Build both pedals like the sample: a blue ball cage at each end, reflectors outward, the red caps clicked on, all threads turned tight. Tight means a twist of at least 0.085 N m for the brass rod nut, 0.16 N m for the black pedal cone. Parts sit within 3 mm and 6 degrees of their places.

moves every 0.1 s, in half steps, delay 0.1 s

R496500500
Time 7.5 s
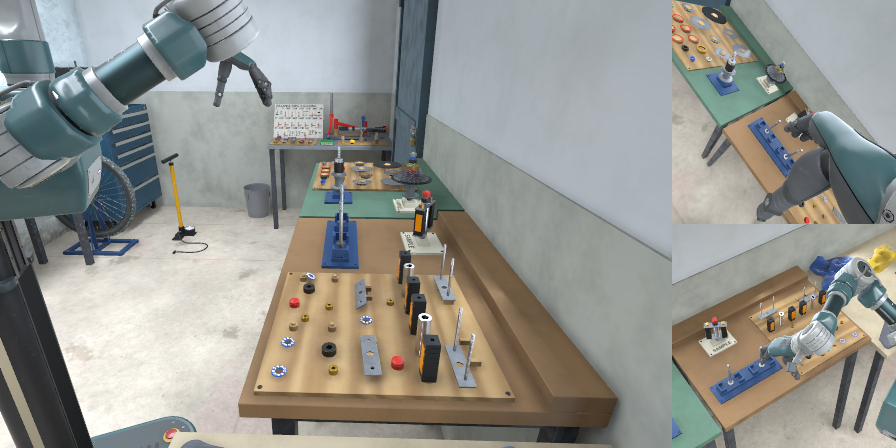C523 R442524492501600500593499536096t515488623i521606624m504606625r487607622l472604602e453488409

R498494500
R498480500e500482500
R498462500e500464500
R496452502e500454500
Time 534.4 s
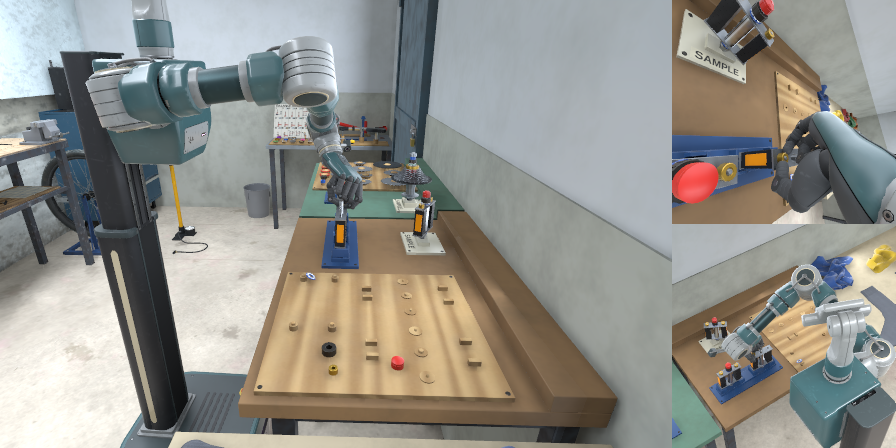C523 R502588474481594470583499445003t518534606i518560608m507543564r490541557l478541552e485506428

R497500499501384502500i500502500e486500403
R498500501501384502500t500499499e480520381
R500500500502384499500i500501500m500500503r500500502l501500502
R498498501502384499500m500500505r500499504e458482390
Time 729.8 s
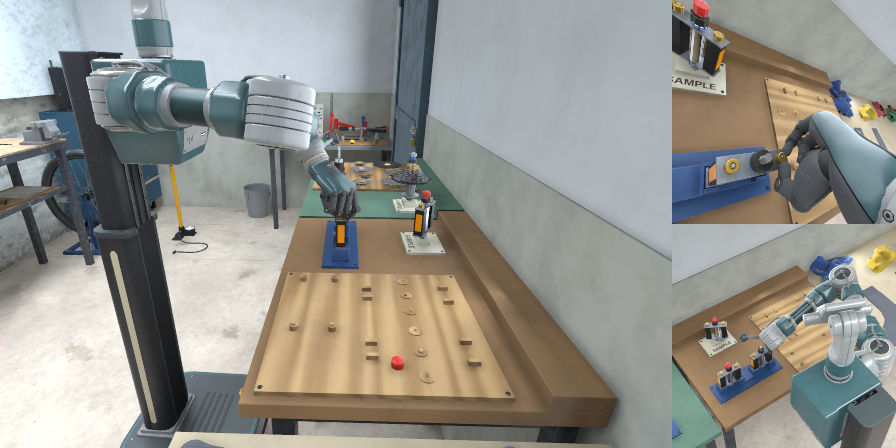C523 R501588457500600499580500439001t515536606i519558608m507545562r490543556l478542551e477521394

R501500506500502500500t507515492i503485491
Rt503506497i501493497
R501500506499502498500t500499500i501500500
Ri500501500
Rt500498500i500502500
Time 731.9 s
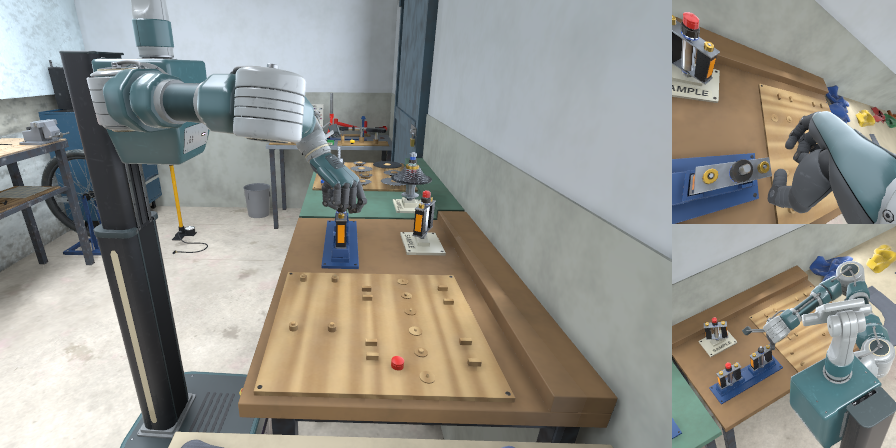C523 R503582451501600499582499443017t517524606i517569608m507543574r490540566l479539559e474517388

R520500400500474500500e415482398
R522506400500474500500
R524512399500474500500
R524516399500474500500
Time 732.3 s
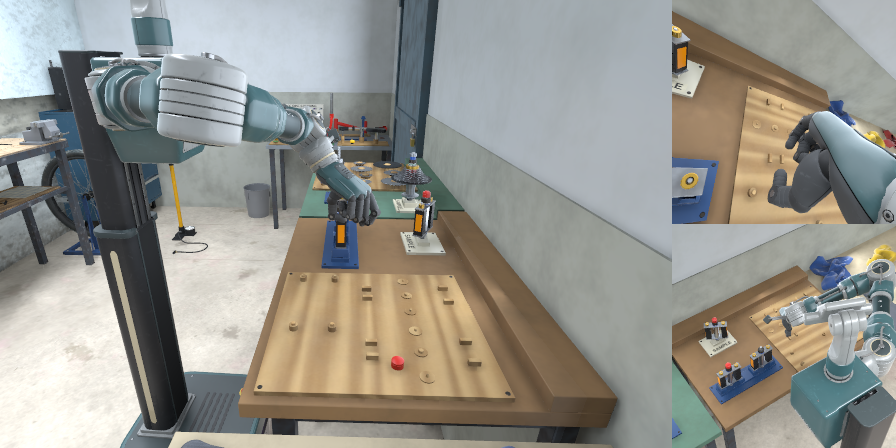C523 R508583431500600500591500459017t517524606i517569608m507543574r490540566l479539559e458514368

R522518400499474498500
R522518400499474498500
R523520401499474498500e418502461
R525522401500474500500
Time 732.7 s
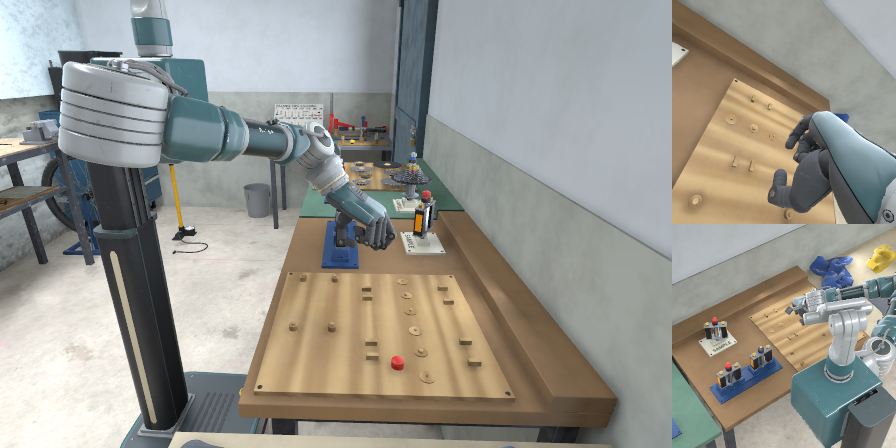C523 R513587409500600499597500476017t517524606i517569608m507543574r490540566l479539559e439517355

R523524401500474500500
R523528401499476498500
R521532402499476498500
R522534404499476498500
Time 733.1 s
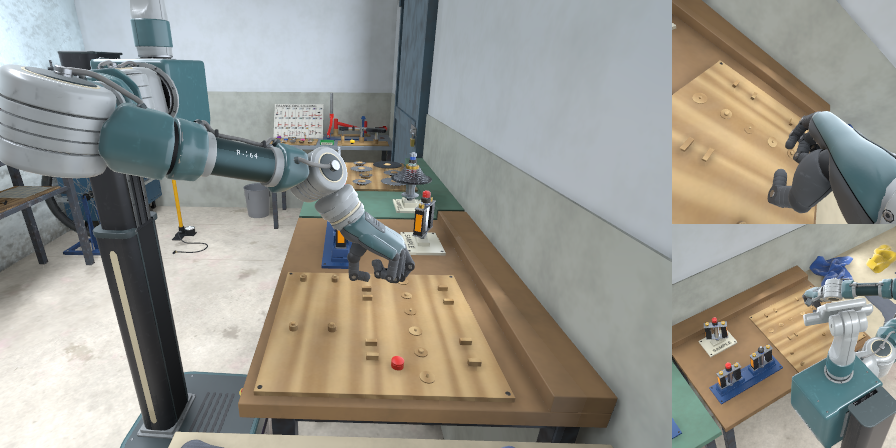C523 R518593388500600499600500494017t517524606i517569608m507543574r490540566l479539559e426518350

R520540409500476500500
R520546418500478500500e512504501
R515550438499482498500e518506505
R509548458499488498500e523512507
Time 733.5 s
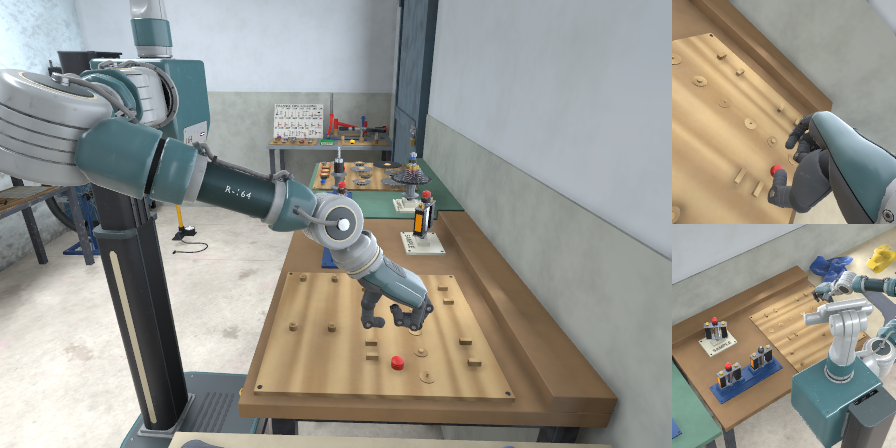C523 R522602370499600500599501510017t517524606i517569608m507543574r490540566l479539559e425519350

R502542479497494499500
R499530494
R496518502
hold
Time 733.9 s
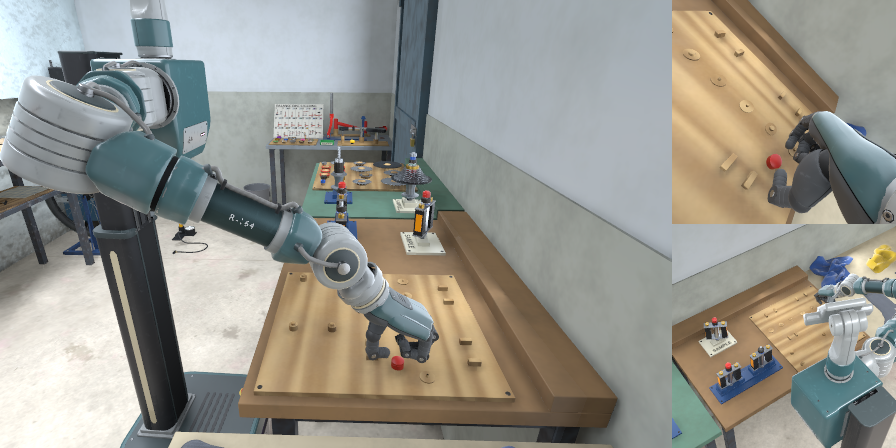C523 R523610365500600499599500514017t517524606i517569608m507543574r490540566l479539559e428521351

hold
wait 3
R498496505500498500500
hold
R498496505500500500500
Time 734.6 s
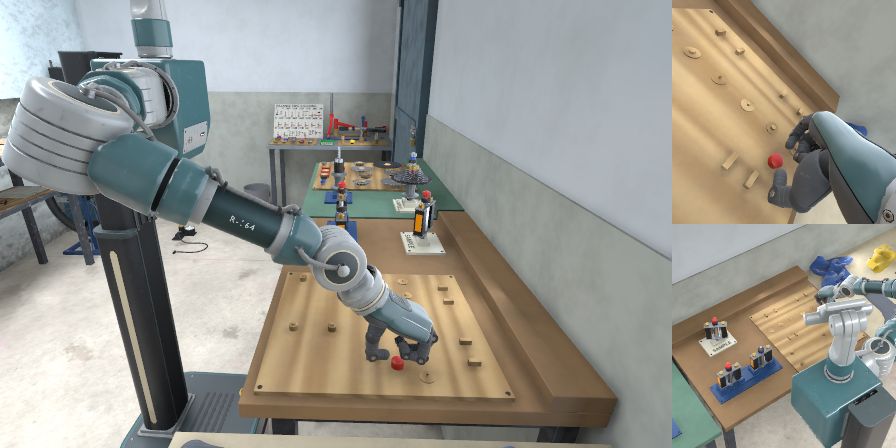C523 R523610365500600499599500515017t517524606i517569608m507543574r490540566l479539559e428521351

hold
hold
R497500503
R499504503
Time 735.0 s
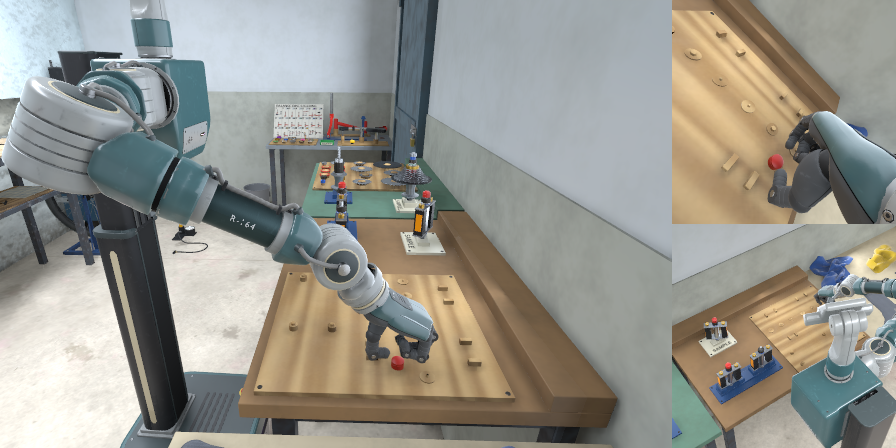C523 R523610365500600499599500515017t517524606i517569608m507543574r490540566l479539559e429521351

R499508503
R497510503
R497510503
R497510503
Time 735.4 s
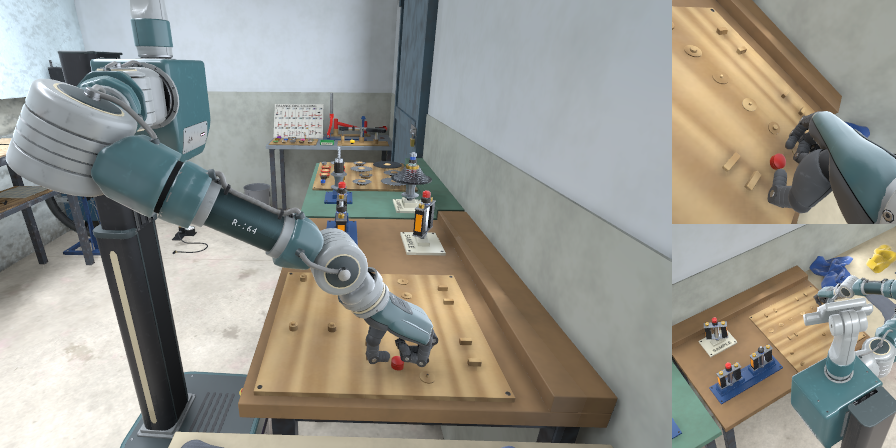C523 R523612365500600499599500515017t517524606i517569608m507543574r490540566l479539559e429522351

R497510503
R497508503
R497506503
hold
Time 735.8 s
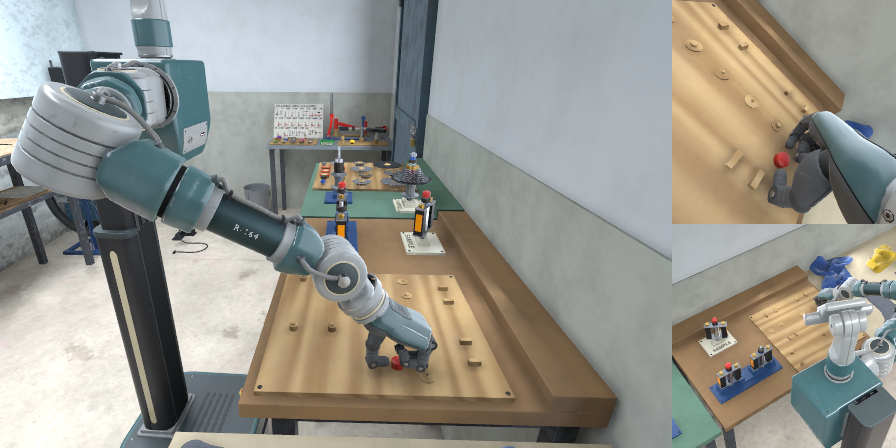C523 R523614365500600499599500515017t517524606i517569608m507543574r490540566l479539559e430523351

R497502503
hold
hold
hold
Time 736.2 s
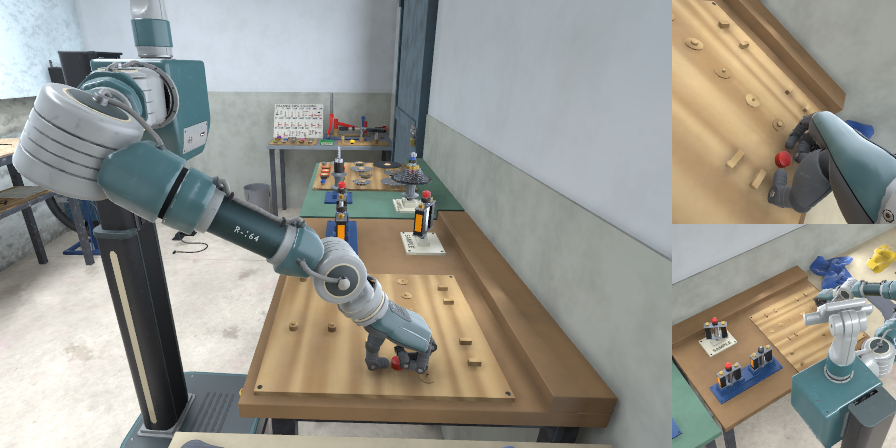C523 R523615365500600499599500515017t517524606i517569608m507543574r490540566l479539559e430523351

Rt501505500i501495500
hold
Ri500495500
Rt500502500i500495500
Ri501495500
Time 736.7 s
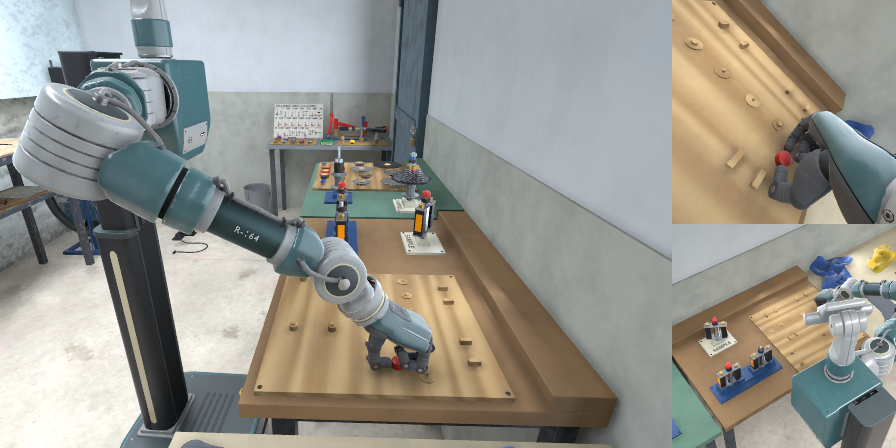C523 R523615365500600499599500515010t518529606i518564608m507543574r490540566l479539559e430523351

Rt500502500i501495500
Rt500500499i500499499
Rt500503498i500497498m500500497r500500498l500500498
Rt501507496i501494496r500500497
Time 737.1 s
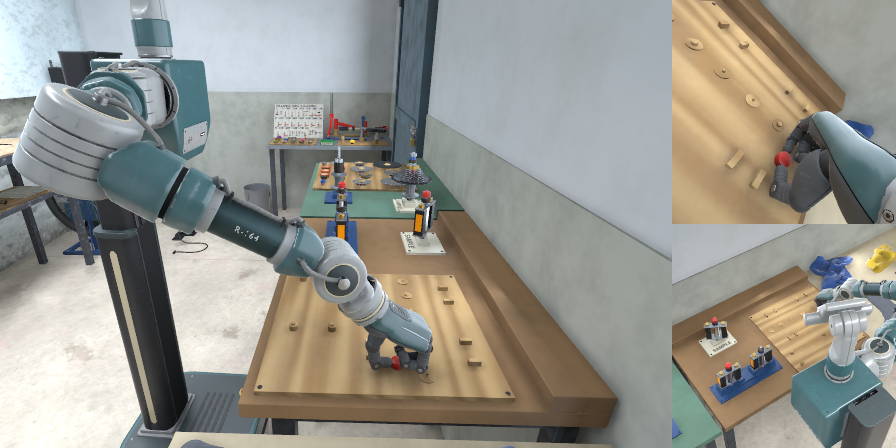C523 R523615366500600499599500515009t517529606i518561608m507543574r490540566l479539559e430523351

Rt501506497m500500497r500500497l501500497
Rt500507498i501492497m500500497r500500497
Rm500500497r500500497l501501498
Rm500500497r500500497l500500498
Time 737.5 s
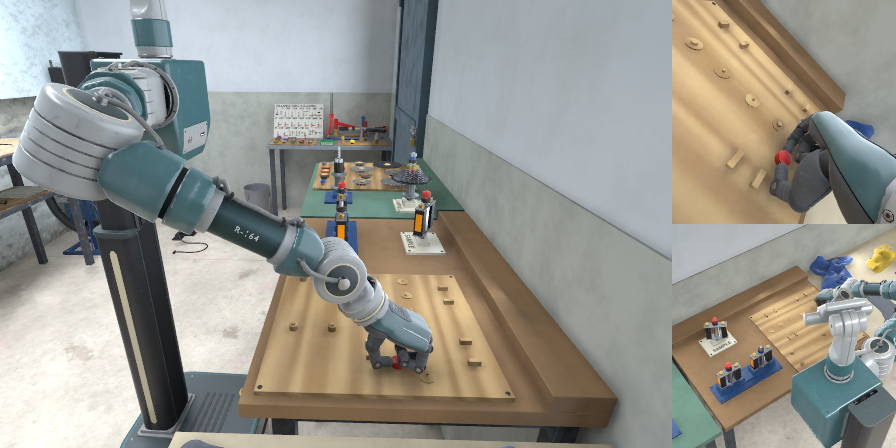C523 R523615365500600499599500515006t518531606i518561607m507543570r490540562l479539556e430523351

Rm500500497r500500497l500500498
hold
R497488503t501506497m500500497r500501497l500501498
R497468503
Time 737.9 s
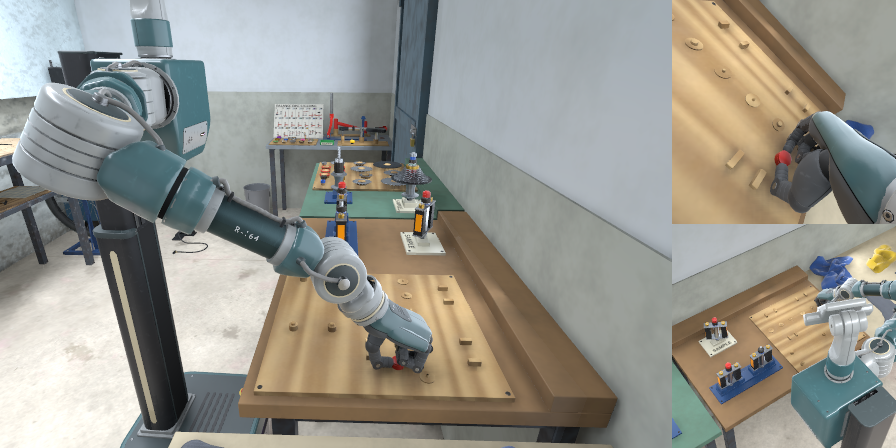C523 R523615365500600499599500515006t517531606i518561608m507543566r490540559l479540554e430523351

R495444513
R492426530m500501498r499501499l500501499
R489418552
R483422574e480478496
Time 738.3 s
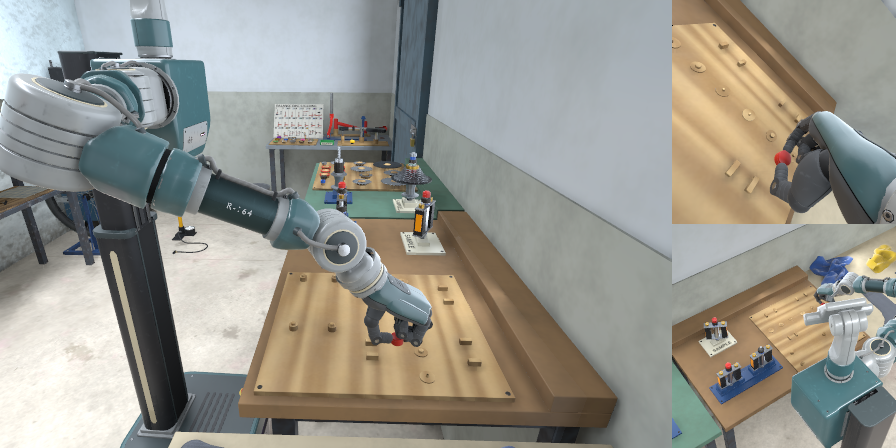C523 R523603369500600499599500515006t518531606i518561608m507544564r490541557l478541552e426520350

R479434589m500501499r500501499e490482498
R477444599e500484500
R475454604e508488503
R477458608e518486505
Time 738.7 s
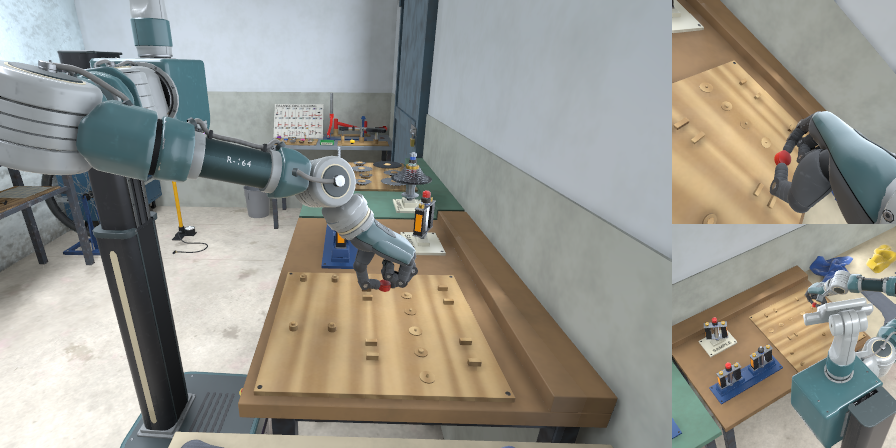C523 R519590387500600499599500515007t518531606i518561608m507545562r490542556l478542551e424517349

R475464608
R476468610
R474472611
R474474611
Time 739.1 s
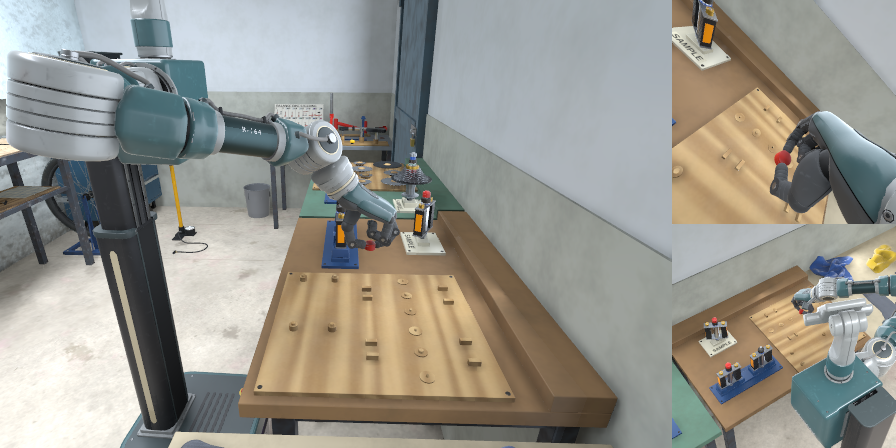C523 R514583409500600499599500515007t518531606i518561608m507545562r490542556l478542551e429514351

R474476611e562486529
R474478611e567482535
R474482611e572482542
R475484613e580486553
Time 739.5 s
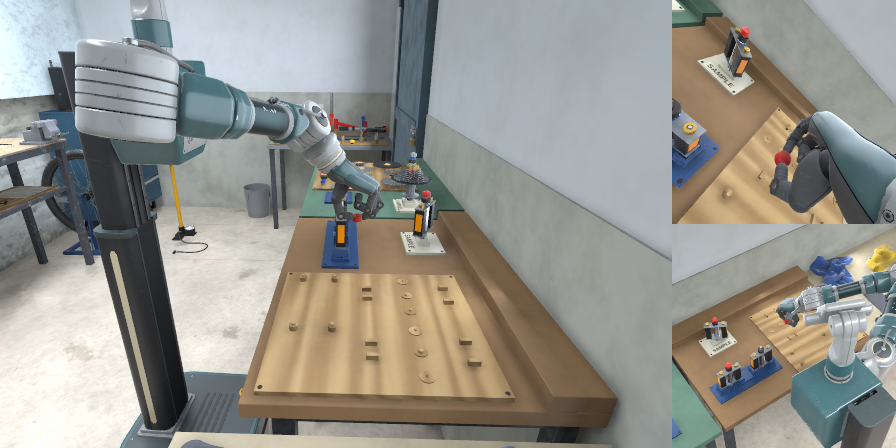C523 R509578432500600499599500515007t518531606i518561608m507545562r490542556l478542551e442511357

R475486613e581486562
R474492611e579490567
R476496601e571498568
R480502586e560500563
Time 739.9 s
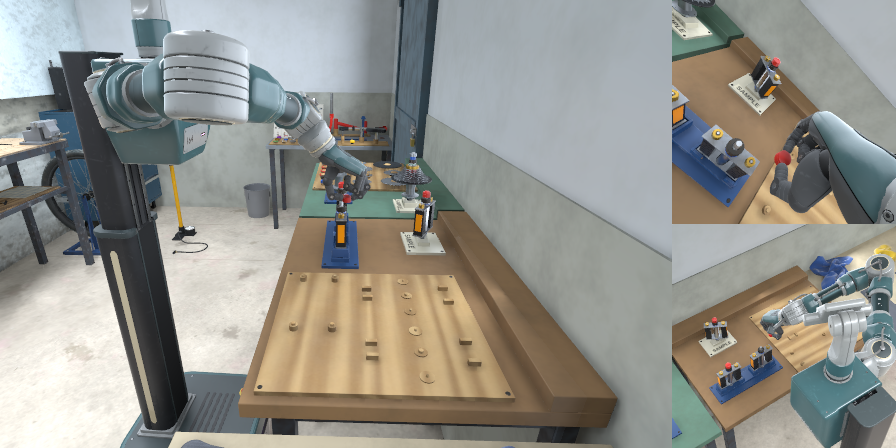C523 R505575455501600499599500515007t518531606i518561608m507545562r490542556l478542551e460508370

R485510564e543504551
R489516538
R493518519
hold
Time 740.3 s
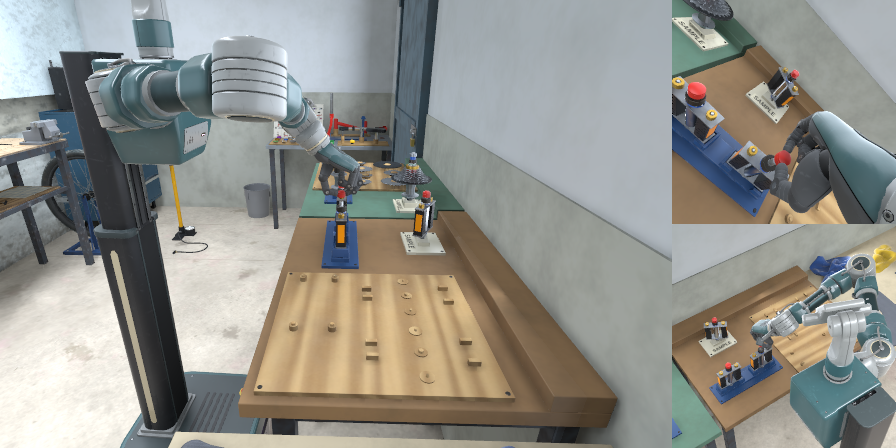C523 R502578466500600499599500515007t518531606i518561608m507545562r490542556l478542551e470509382

hold
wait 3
R500500500
hold
hold
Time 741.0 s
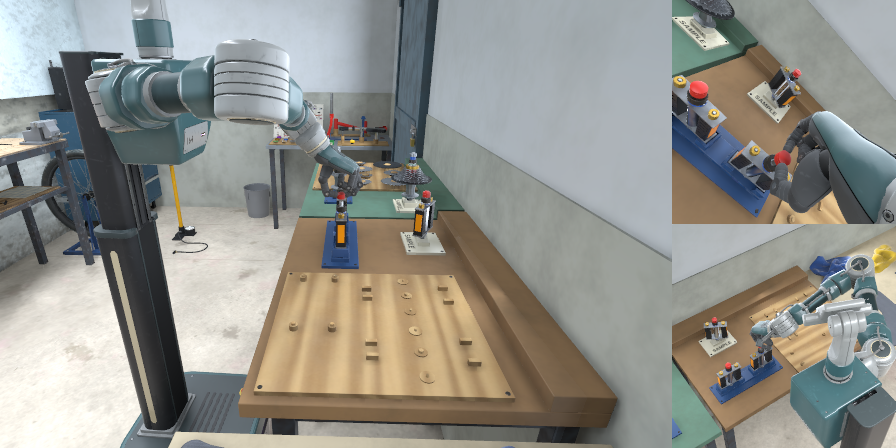C523 R502579466501600499599500515007t518531606i518561608m507545562r490542556l478542551e470510382

hold
hold
R498504501
R498506501
R498506501
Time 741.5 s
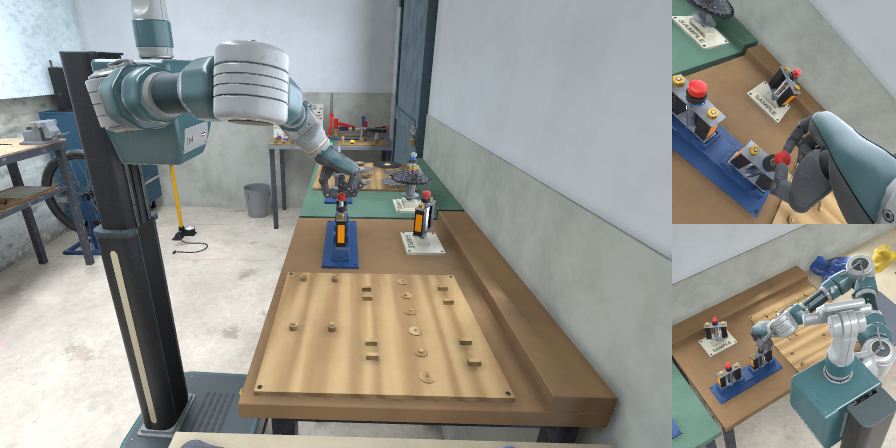C523 R502579466501600499599500515007t518531606i518561608m507545562r490542556l478542551e470510382

R496504502
R497506503
R497506503
R499506503
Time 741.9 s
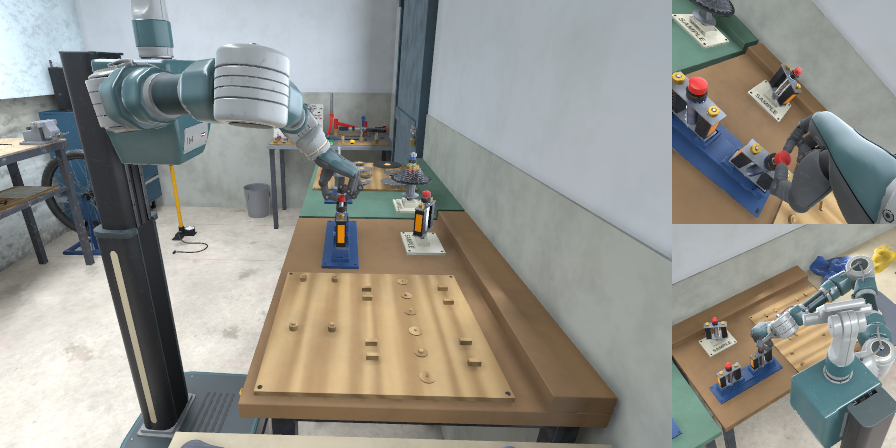C523 R502581466500600499599500515007t518531606i518561608m507545562r490542556l478542551e470511382

R498506501
R498506501
R498506501
R499504503
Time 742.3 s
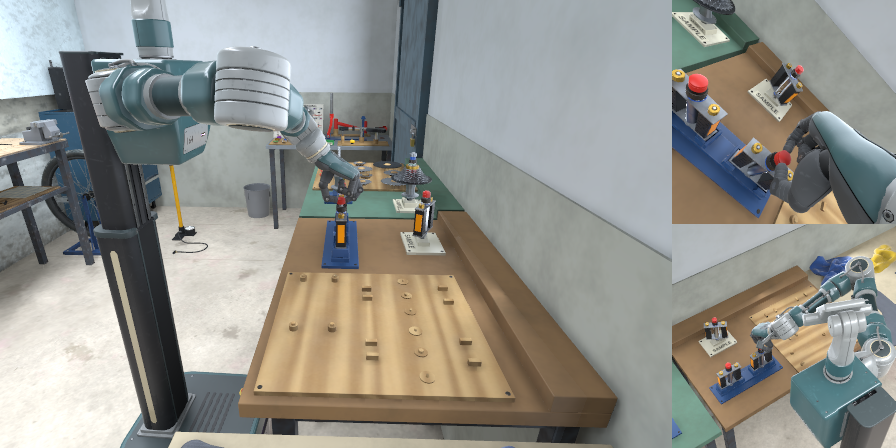C523 R502582466501600499599500515007t518531606i518561608m507545562r490542556l478542551e470512382

R497504503
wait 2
R498500501
hold
R498504501t501511495i503487493m500500501r500501500
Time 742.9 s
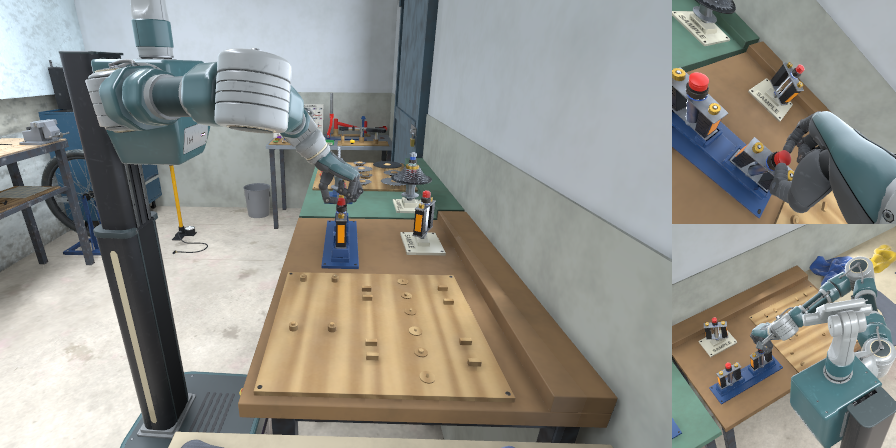C523 R502582466500600499599500515007t518531606i518561608m507545562r490542556l478542551e470513382

R499510503t501517491i504482489
R499514503
R496518502t502518491i503481489
R498522501500500500500
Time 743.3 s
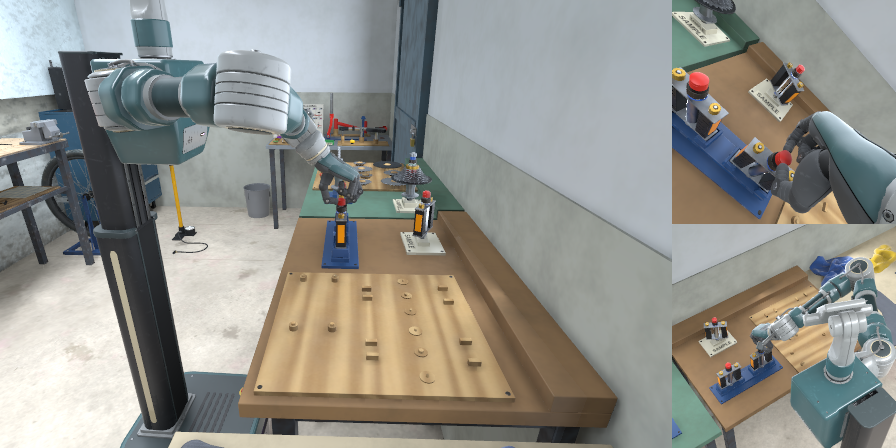C523 R502583466501600499599499515007t517532606i518561607m507545563r490543556l478542551e470513382

R498526501t503518491
R498526501
hold
R498526501
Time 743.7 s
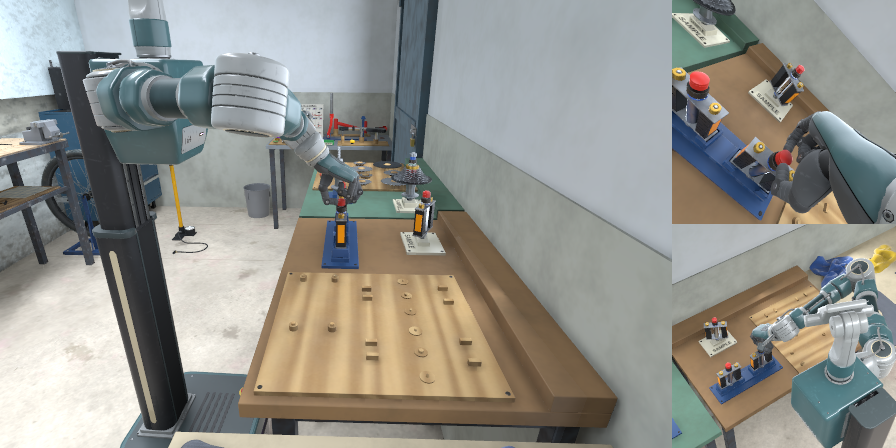C523 R502583466502600500599498515007t517532605i518561607m507545563r490543556l478542551e470514382

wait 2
R498522501
R498516501
R498512501
R498506501
R498500501
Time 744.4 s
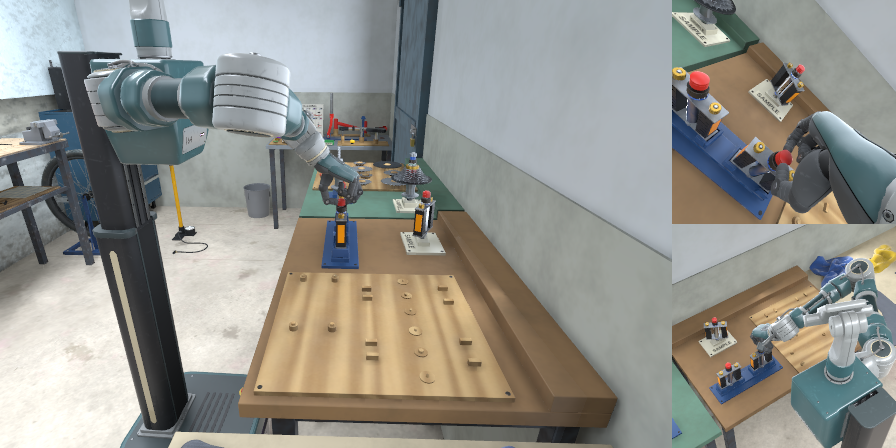C523 R502583466501600500599499515007t517532606i518561607m507545563r490543556l478542551e470514382

R498494501
R498492501
Rt503519489m500500499r500500499l500500499
hold
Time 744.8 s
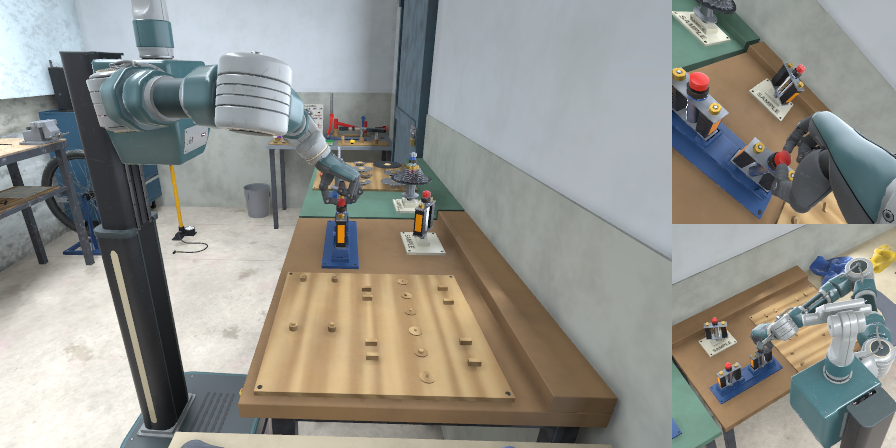C523 R503583466501600499599500515007t517531607i518560608m507545563r490543556l478542551e470514382

hold
R496498502
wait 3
R498496501500498500500t501512494i502488494
Rt500502499i500498499
Rt500499500i500501500
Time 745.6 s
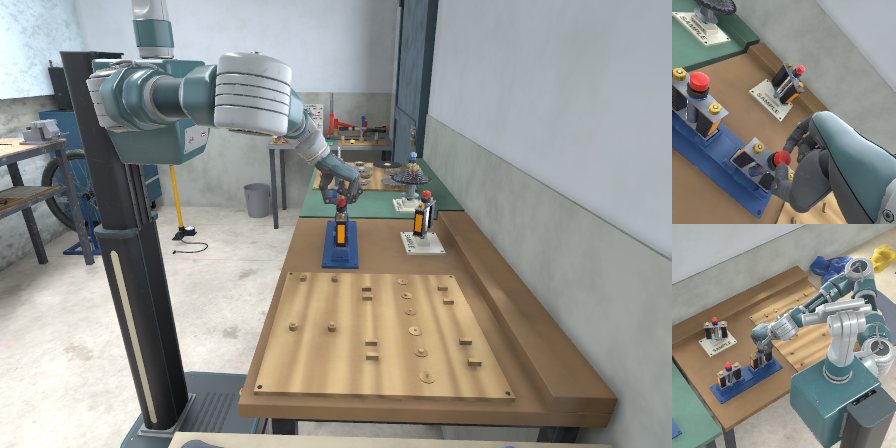C523 R503583466501600500599499516006t517532607i518560608m507545562r490543556l478542551e470514382

Rt500498500i500501500
R498498501t500498499i500501499
Rt500497499i500502499
Rt499494500i499507499m500499503r500499502l500499502
Rt500496500m500498507r500499503l500499503
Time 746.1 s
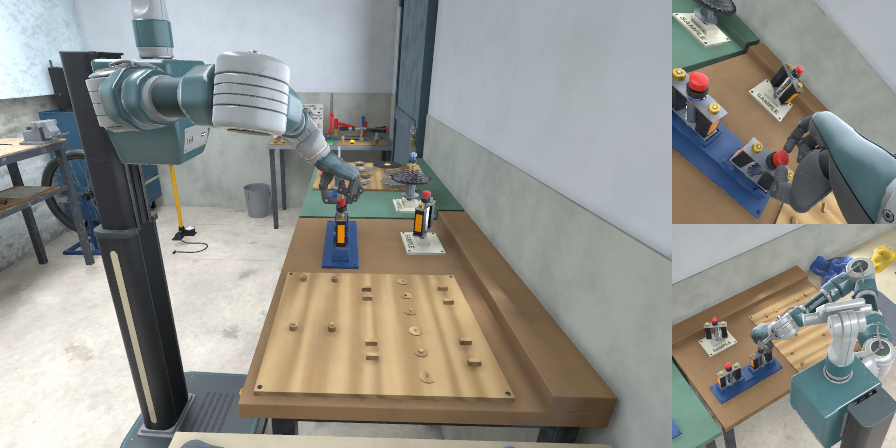C523 R502582466501600500599499516011t517529607i518563608m507545562r490543556l478542551e470513382

Ri499503500m500499508r500498507l501498506
R499496503t500498500i500502500m500499507r500500505l501500504
R498482501t499493500i499507500m500500505r500499503l500500502
R497462499t498489505i498512505r500500502l500500502
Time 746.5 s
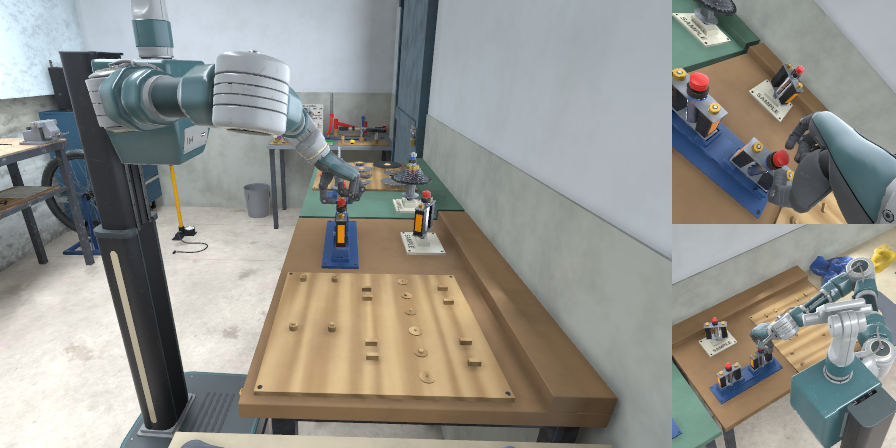C523 R502582466501600500599499516017t517524607i517569608m507543571r490541562l478540556e470513382

R494440492t498486512i498516513r500500502
R492426482t499486515i499514516r500500502
R484424461t500482512i500515511r500500502l500500502e454454457
R479432439t503482505i501512504
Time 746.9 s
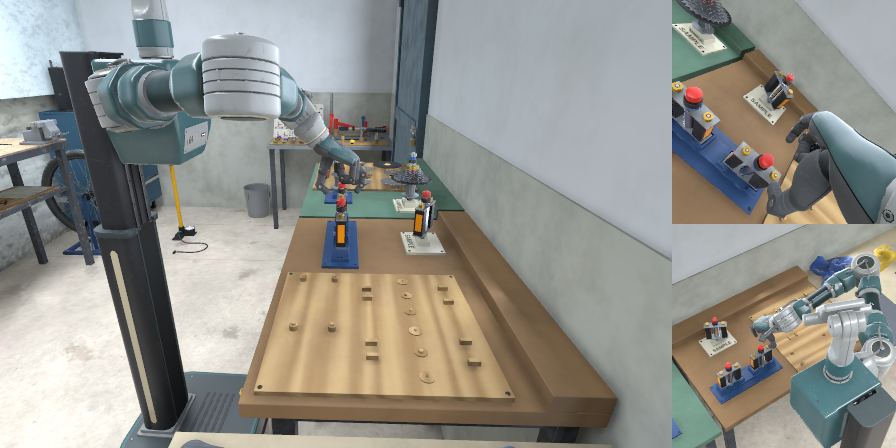C523 R502571463501600500599499516043t515508619i514588621m507543574r490541564l478540558e467508378

R474444420t502486500i501511499l501500501
R471456410t499492499i500508498l501499501
R471468408t498496499r500499501
R470480410498502501500e395514434
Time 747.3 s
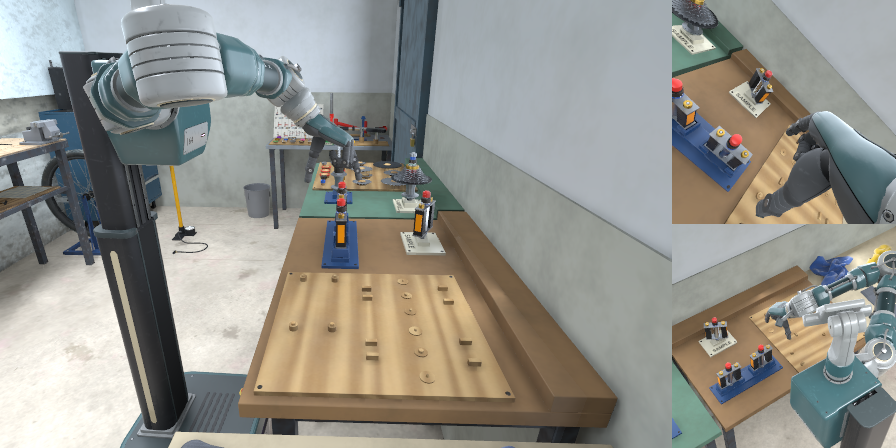C523 R497559448501600500599499516069t516489623i515603624m507543574r490541565l479539560e450503364

R473492422
R478502438
R485510458
R491514476
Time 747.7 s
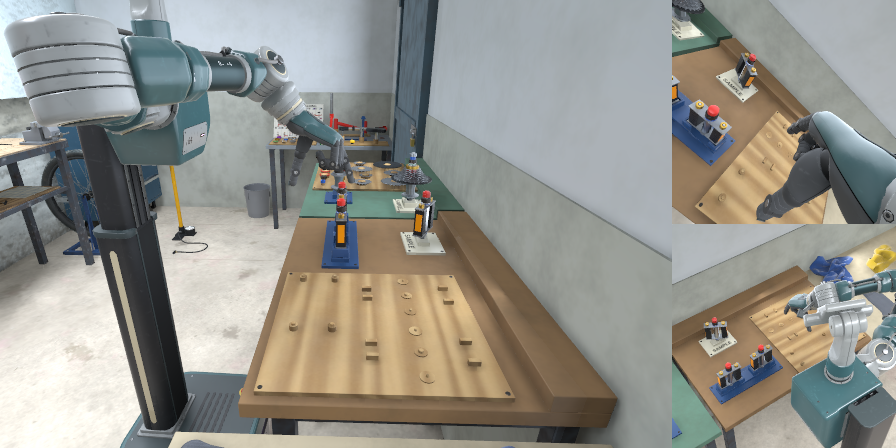C523 R491557431501600500599499515072t515488623i515605624m507543574r490540566l479539560e431507353

R496510491
hold
hold
hold
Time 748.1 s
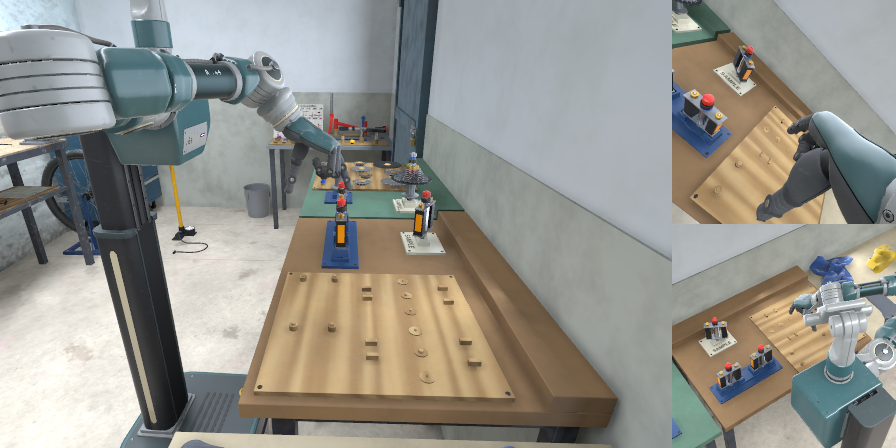C523 R491559427501600500599499515072t515488623i515605624m507543574r490540566l479539560e427509351

hold
hold
hold
hold
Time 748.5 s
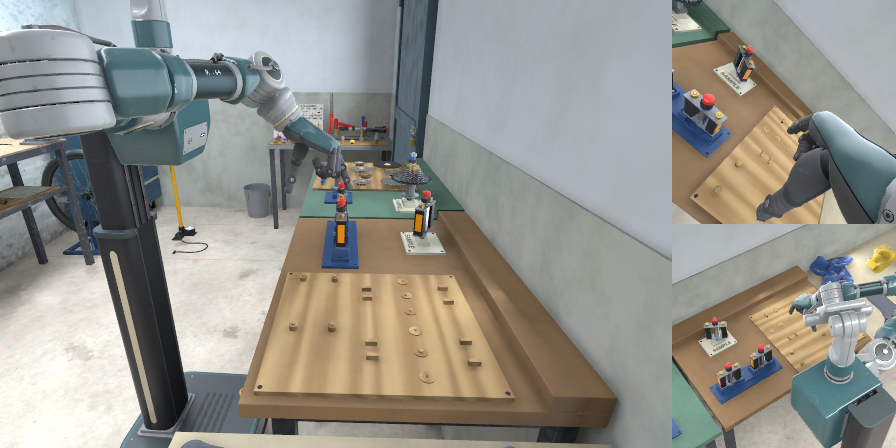C523 R491559427501600499599499515072t515488623i515605624m507543574r490540566l479539560e427509351

hold
hold
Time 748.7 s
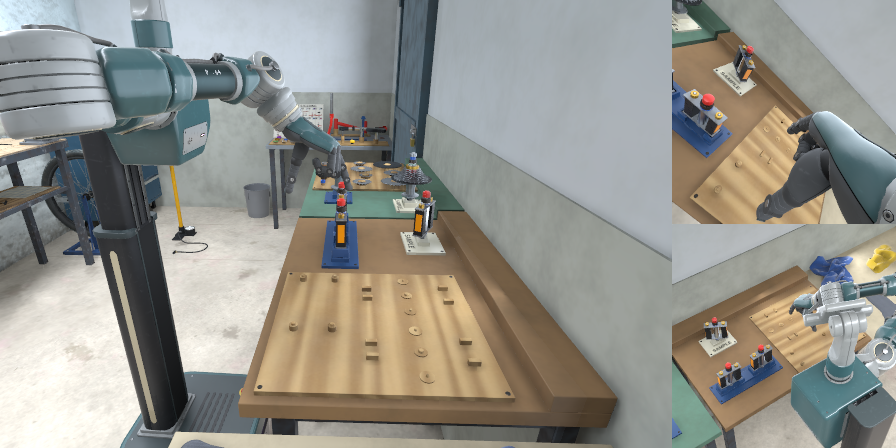C523 R491559427501600499599499515072t515488623i515605624m507543574r490540566l479539560e427509351

hold
hold
hold
hold
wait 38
done
